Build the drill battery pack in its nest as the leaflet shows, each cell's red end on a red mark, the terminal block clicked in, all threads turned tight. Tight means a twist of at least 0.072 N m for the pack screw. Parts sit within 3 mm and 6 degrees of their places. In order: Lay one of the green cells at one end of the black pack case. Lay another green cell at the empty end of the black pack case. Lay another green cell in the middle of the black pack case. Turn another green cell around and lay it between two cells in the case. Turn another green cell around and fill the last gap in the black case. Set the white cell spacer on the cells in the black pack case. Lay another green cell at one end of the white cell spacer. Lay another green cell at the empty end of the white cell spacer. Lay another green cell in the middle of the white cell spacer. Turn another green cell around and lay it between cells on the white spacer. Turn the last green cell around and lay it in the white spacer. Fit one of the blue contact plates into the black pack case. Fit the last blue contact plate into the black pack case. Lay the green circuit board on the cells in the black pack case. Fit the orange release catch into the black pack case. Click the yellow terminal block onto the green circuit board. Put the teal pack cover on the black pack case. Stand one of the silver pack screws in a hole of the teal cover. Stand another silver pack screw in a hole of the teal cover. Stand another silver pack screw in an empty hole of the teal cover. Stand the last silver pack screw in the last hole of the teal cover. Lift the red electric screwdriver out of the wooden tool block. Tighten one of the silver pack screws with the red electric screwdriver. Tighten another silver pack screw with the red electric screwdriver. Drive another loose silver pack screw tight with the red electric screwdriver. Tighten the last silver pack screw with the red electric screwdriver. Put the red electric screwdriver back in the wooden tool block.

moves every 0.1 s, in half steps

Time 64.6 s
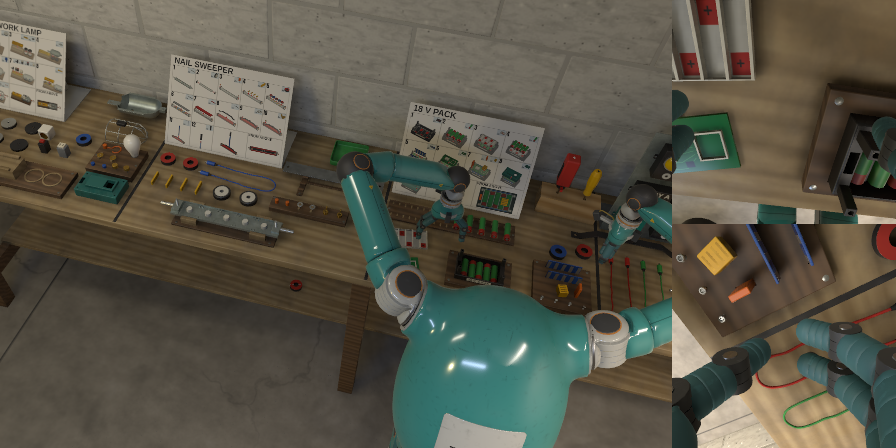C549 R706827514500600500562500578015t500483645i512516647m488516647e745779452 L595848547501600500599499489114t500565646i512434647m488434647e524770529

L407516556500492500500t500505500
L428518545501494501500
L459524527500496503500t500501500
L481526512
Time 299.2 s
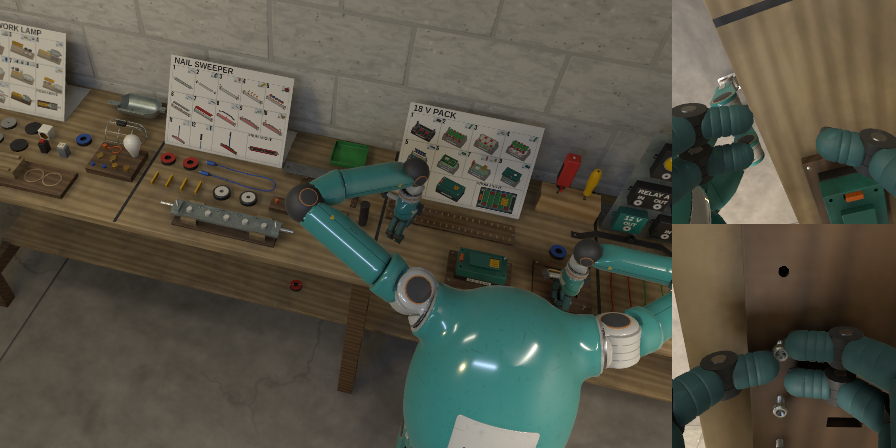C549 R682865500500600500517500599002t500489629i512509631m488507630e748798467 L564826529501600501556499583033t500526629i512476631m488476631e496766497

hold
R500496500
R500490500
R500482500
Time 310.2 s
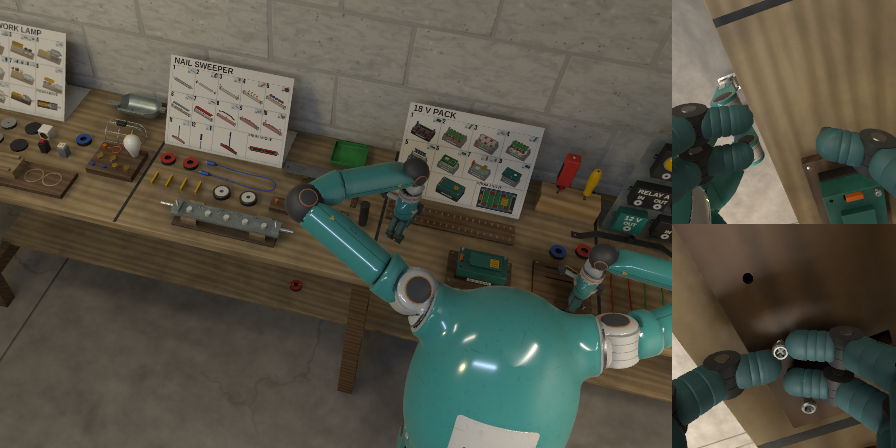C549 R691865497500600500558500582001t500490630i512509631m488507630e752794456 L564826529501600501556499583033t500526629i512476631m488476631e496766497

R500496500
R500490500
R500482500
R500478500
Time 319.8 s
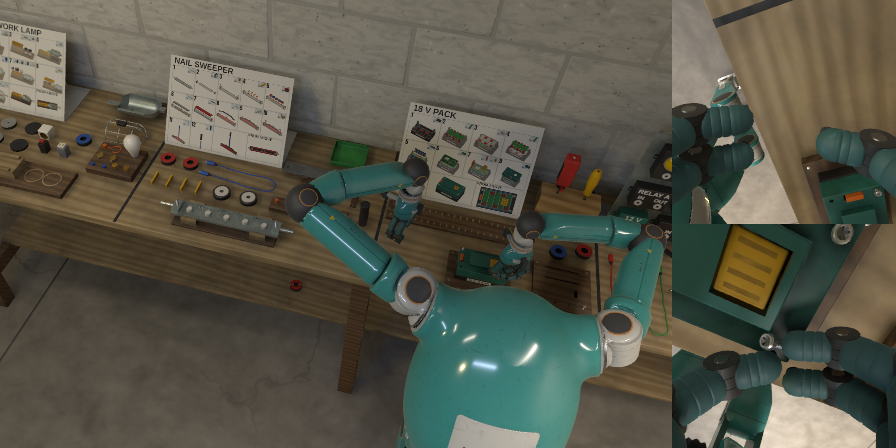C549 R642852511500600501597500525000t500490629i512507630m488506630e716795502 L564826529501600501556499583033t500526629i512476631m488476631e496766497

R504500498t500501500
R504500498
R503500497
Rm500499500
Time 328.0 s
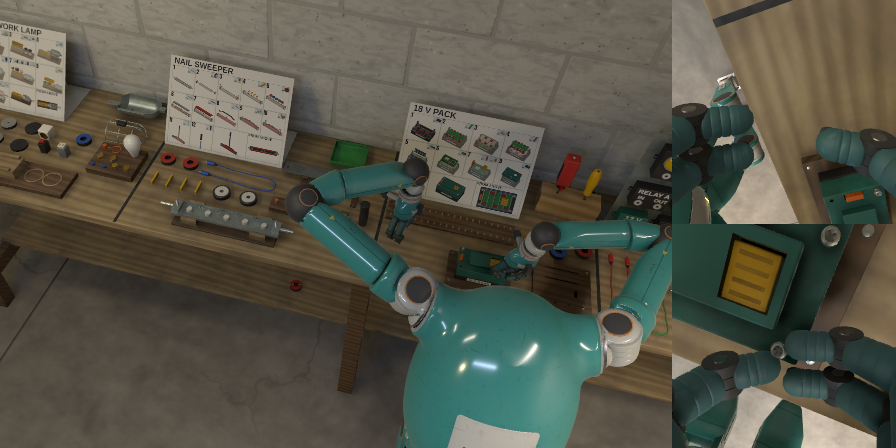C549 R641851512483597517598514516001t500489629i512509631m488506630e724789495 L564826529501600501556499583033t500526629i512476631m488476631e496766497

R503500497515500519500e540510469
R503502497515500522500
R501502499515498522500
R501502499513498518500
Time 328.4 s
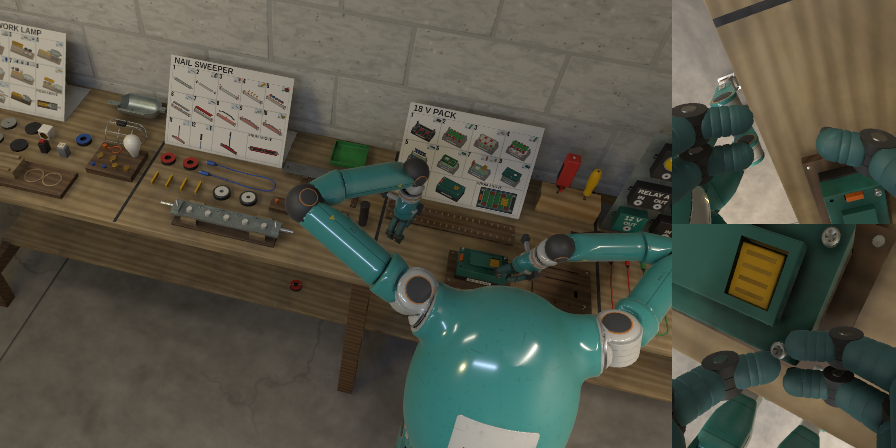C549 R641852512470592526595526518001t500489629i512509631m488506630e733792488 L564826529501600501556499583033t500526629i512476631m488476631e496766497

R501500499509498511500
hold
hold
hold
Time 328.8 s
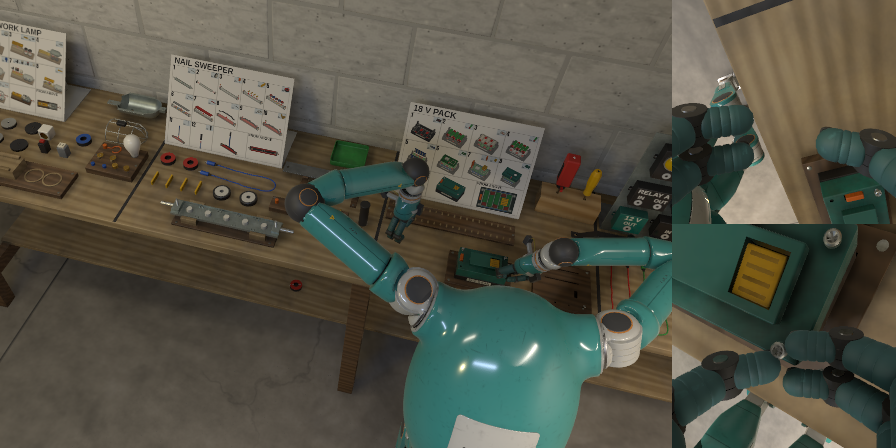C549 R641852512465589529593530520001t500489629i512509631m488506630e735793485 L564826529501600501556499583033t500526629i512476631m488476631e496766497

L513504495
L529510492
L550516487
L570522480
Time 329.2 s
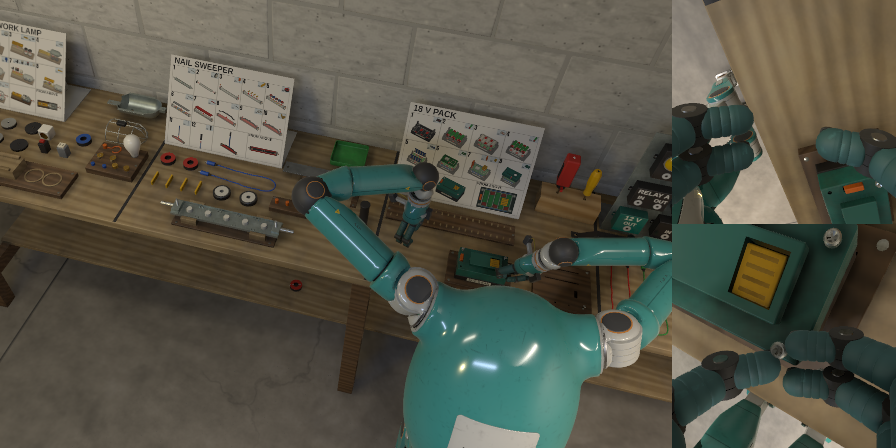C549 R641852512465589529593529520001t500489629i512509631m488506630e735793485 L572829527500600501556499583033t500526629i512476631m488476631e500764501

L581526477
L583526478
L583526478e577476555
L581526477
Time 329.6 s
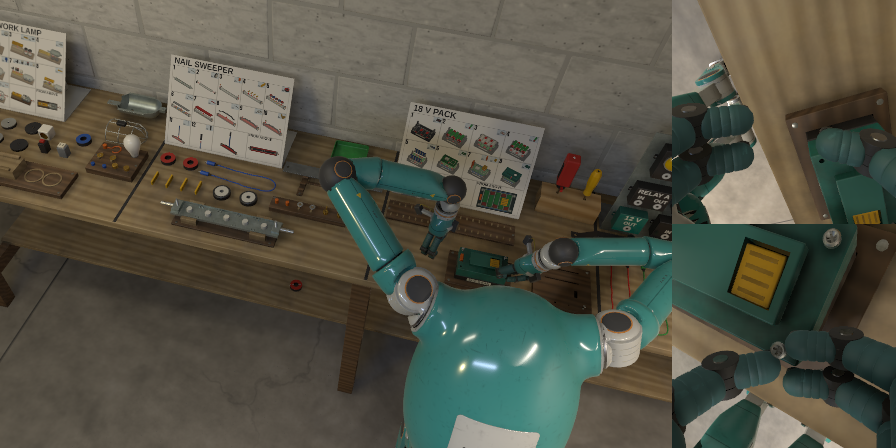C549 R641852512466589529593529520001t500489629i512509631m488506630e735794486 L591834522500600501556499583033t500526629i512476631m488476631e516760514

L582524475
L581524477
L580526478
L576524480
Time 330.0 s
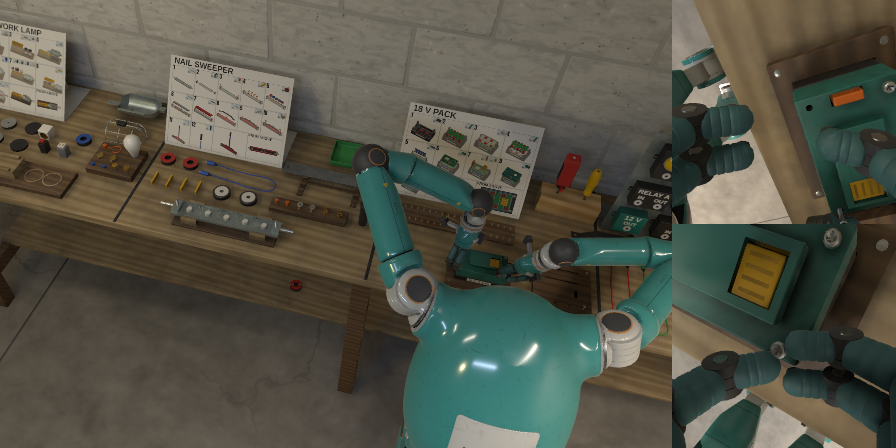C549 R641852512466589529593529520001t500489629i512509631m488506630e735794486 L608840516500600501556499583033t500526629i512476631m488476631e535758524

L559518483e569498520
L538512489e546496509
L518504495
hold
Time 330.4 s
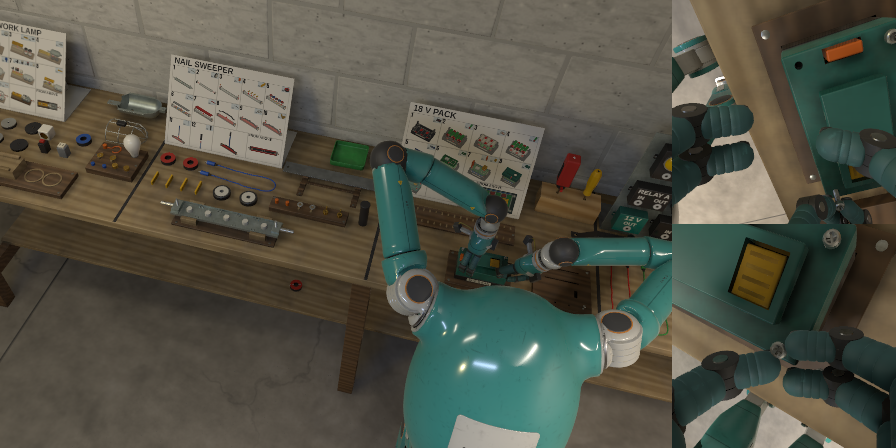C549 R642851512465589529593529520001t500489629i512509631m488506630e735793485 L616842514501600501556499583033t500526629i512476631m488476631e546758527

hold
hold
R501500501
hold
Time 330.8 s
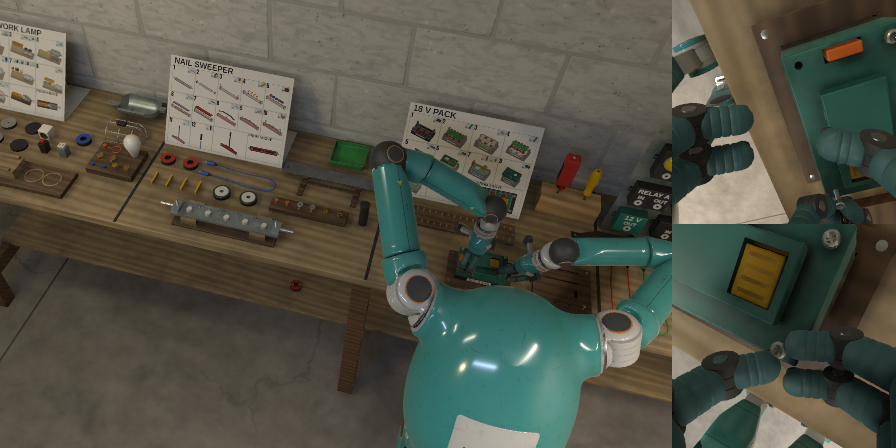C549 R642852512465589529593530520001t500489629i512509631m488506630e735793485 L616842514501600501556499583033t500526629i512476631m488476631e546758527

R500500503
R500500503
hold
R500502500
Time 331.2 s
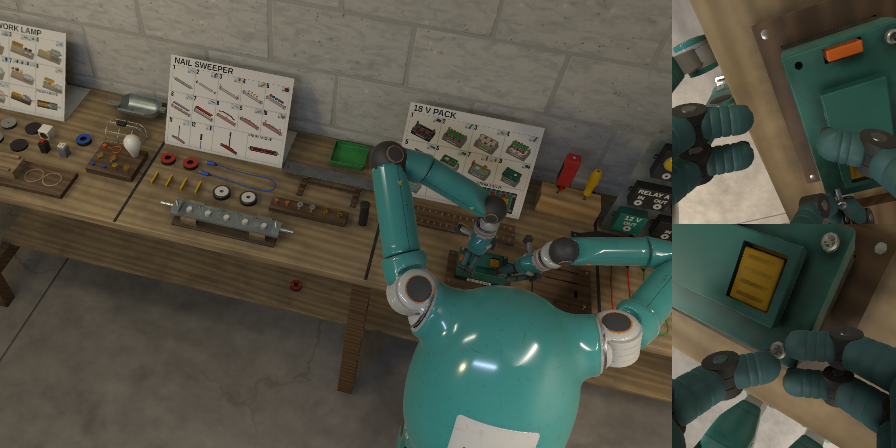C549 R642852512465589529593530520001t500489629i512509631m488506630e735793485 L616842514501600501556499583033t500526629i512476631m488476631e546758527

R500504500
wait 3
R500502500
hold
R500504500
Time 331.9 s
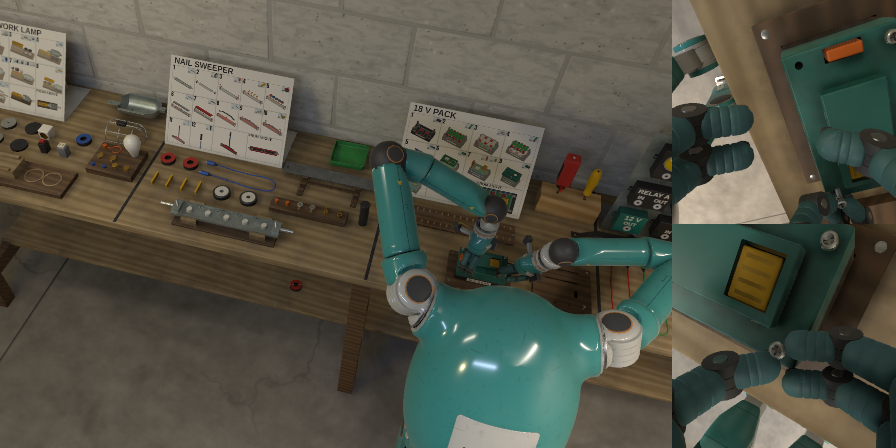C549 R642852512465589529593530520001t500489629i512509630m488506629e735794485 L616842514501600501556499583033t500526629i512476631m488476631e546758527

hold
Ri500498499m500501501
hold
hold
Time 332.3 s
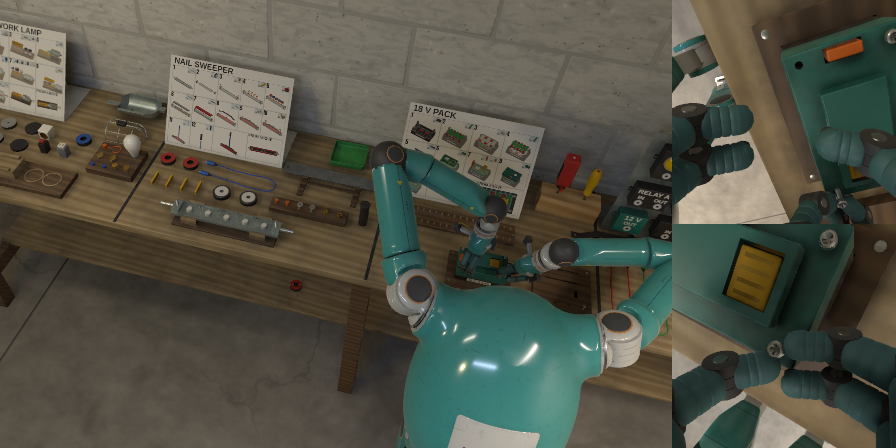C549 R642852512465589529593530520000t500489629i512508630m488505629e735794485 L616842514501600501556499583033t500526629i512476631m488476631e546758527

hold
hold
Ri500499500m500500501
Rt500499500i500501500m500501500
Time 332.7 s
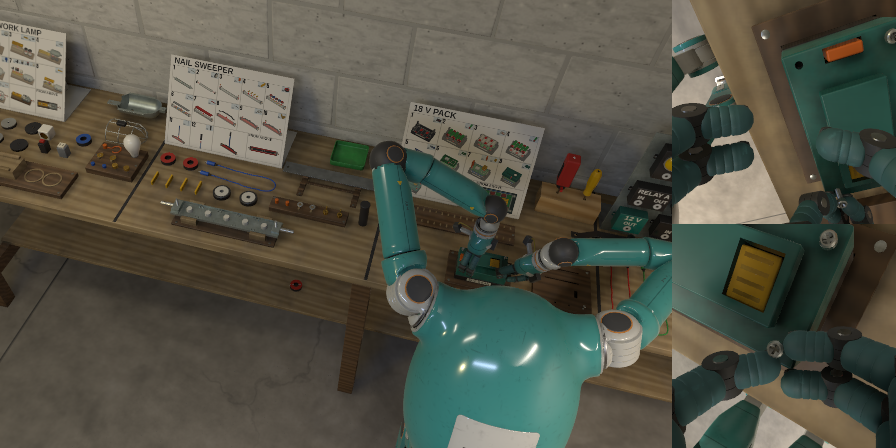C549 R642852512465589529593529520000t500489629i512508630m488505629e735794485 L616842514501600501556499583033t500526629i512476631m488476631e546758527

Rt500497500i500503500m500503500
R500500500t500496500i500504500m500504500
Rt500495500i500505500m500506501
Rt500497500
